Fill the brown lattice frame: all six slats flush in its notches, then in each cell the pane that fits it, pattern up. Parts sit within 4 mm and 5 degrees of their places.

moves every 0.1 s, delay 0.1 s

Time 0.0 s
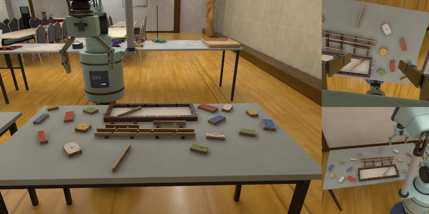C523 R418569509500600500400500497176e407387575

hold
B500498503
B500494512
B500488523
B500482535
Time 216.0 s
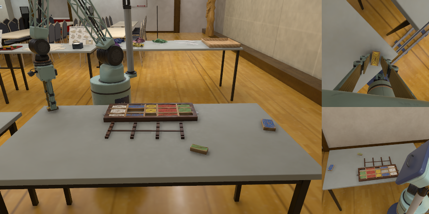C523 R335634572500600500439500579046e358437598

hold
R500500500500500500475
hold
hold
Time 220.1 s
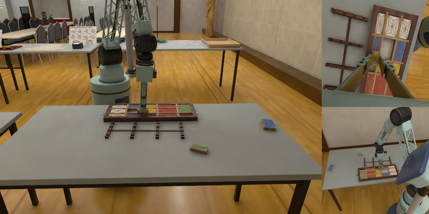C523 R477625541493600506495493600031e453439587

R515502499500502498500
R506501499
hold
hold
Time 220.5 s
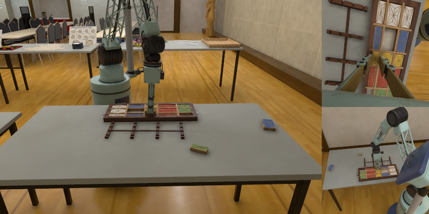C523 R485626540494600507498493600031e457441586

hold
hold
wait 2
R501502501
R501504501
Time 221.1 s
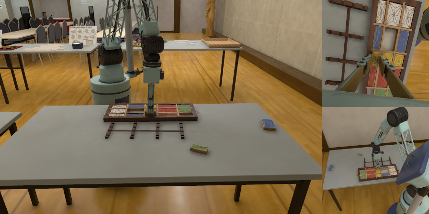C523 R485626540495600507498493600031e457441585

R501505501
R501503499
R502502498
R501503499498500498500
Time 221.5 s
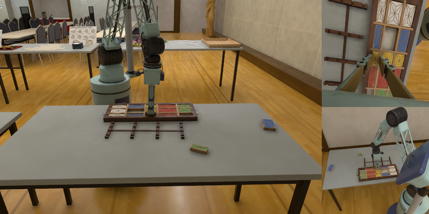C523 R485628540495600507498493600031e458441585

R500504501496500497500
R499504502495500496500
R499505502496500497500
R498504501497500498500
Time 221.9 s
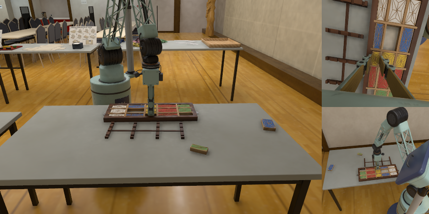C523 R485630541499600501498499600031e457441586

R499503501
R500501500500500500510
R500500500500500500509
R500500500
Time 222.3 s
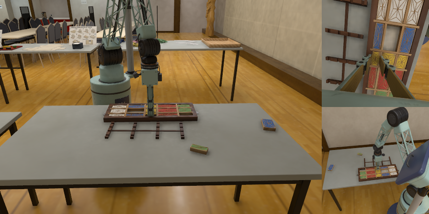C523 R485631541500600500498500600042e456440586

hold
hold
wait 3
R500496500
R501492498500500500506
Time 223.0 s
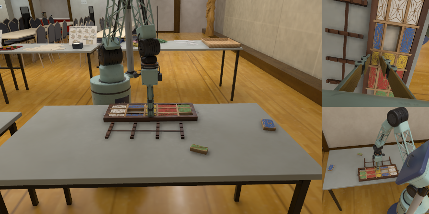C523 R485631541500600500498500600040e456440586

R507491490500501500500
R514494480500503500500
R522495470500506500500
R527495462500507500500
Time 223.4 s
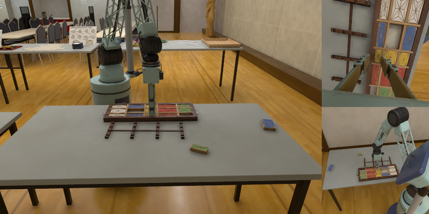C523 R488627537500600500500500600046e456440586

R529497458500507500500
R530498457499508500500
R530499458499508499500
R529499458499508499500
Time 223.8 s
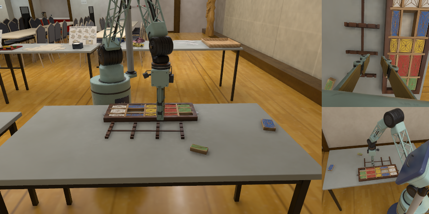C523 R502625517499600501513499599046e464449576

R529500457498508499500
R530500458498507499500
R529501458498507499500
R529501458498508499500
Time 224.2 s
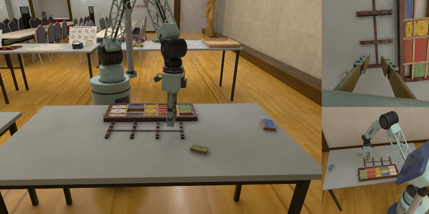C523 R513625501499600502523499597046e469456569

R529501458498508498500
R529501457498507498500
R529502457498507499500
R529504458498507499500
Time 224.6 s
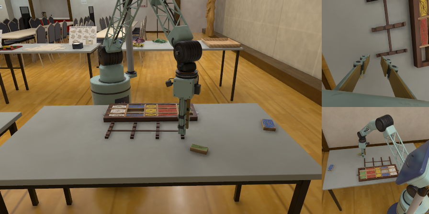C523 R528625480499600502535498594046e478472556

R526505462497507499500
R521506469497506498500
R516505478498504498500
R509504486498502499500
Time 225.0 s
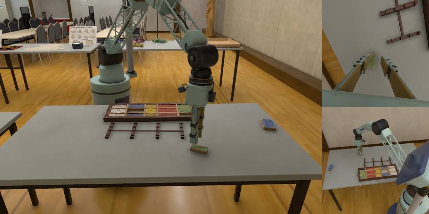C523 R538627465499600502544499590046e483484548

R504502494498501499500
hold
hold
hold
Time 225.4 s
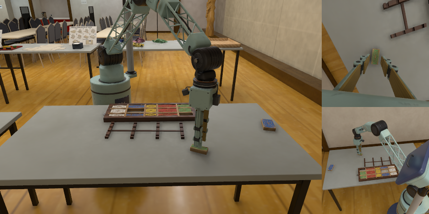C523 R540628463500600500545500589046e484484548

R500504499499498500500
R500510499500496500500
R500513500
R500512500
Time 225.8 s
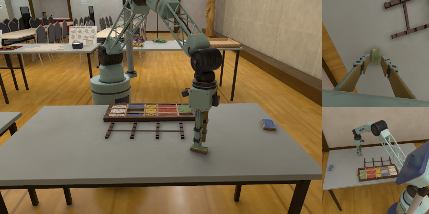C523 R540631463500600500542500591046e484486547

R500508500
R500505500
hold
R500500500
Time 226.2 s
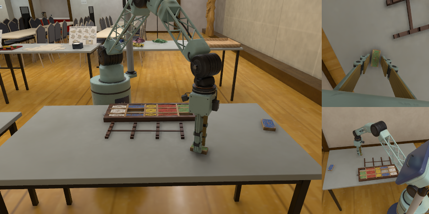C523 R540634463500600500542500591046e485487546

R500500499499500500475
hold
R500500500
hold
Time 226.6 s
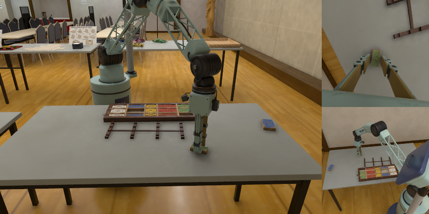C523 R540634462500600499542501591033e485487546

hold
hold
hold
hold
R500493500
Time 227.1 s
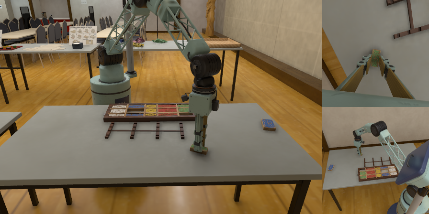C523 R540634462500600499542501591031e485487546

R500486500
R500478500
R500476502
R499481512501498500500
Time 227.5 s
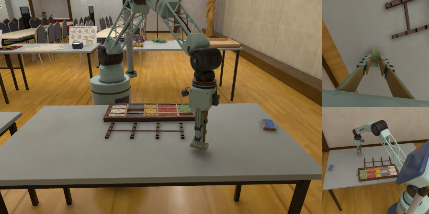C523 R540626463500600499542501591031e483483549

R498490523501496500500
R497497536500494500500
R496496545500493500500
R496497549501492501500
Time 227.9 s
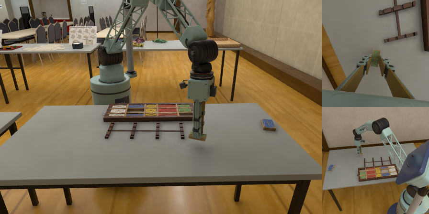C523 R539623477501600498534501594031e481472558

R496499548502492501500
R496500548502492501500
R496500548502492501500
R496501548501492501500
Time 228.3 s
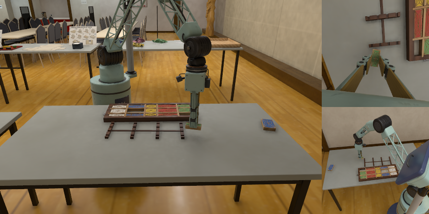C523 R537622498501600497523502597031e480461570

R496501549501492500500
R496500548500492500500
R496501548499492500500
R496503548499492499500
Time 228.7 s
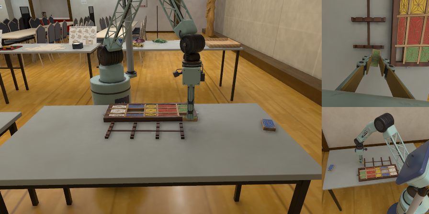C523 R535623520502600495510505599031e479452583

R496503547499493499500
R496504542500493499500
R497504536500494500500
R498504525501496500500
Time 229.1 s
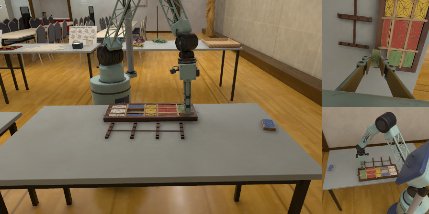C523 R534625536504600492501508600031e479447592

R499504515501498500500
R500502506
hold
hold
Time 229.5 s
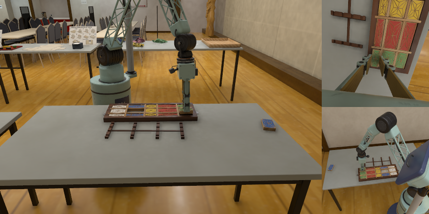C523 R533626542505600492498508600031e479445595

hold
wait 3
R500501500
R500504500
R500506500
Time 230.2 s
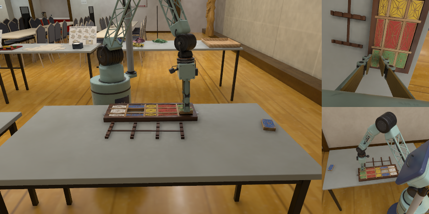C523 R533626542505600492498508600031e479445595

R500505501
R498502502
R498502501501500501500
R500503499503500502500
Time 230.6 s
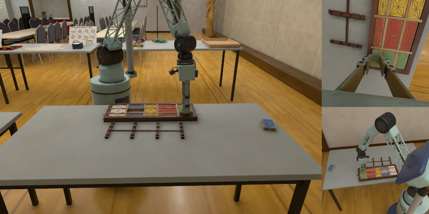C523 R533628543504600492498508600031e480446594

R501505498505500503500
R501505498505500502500
R502505499503500501500
R501504499
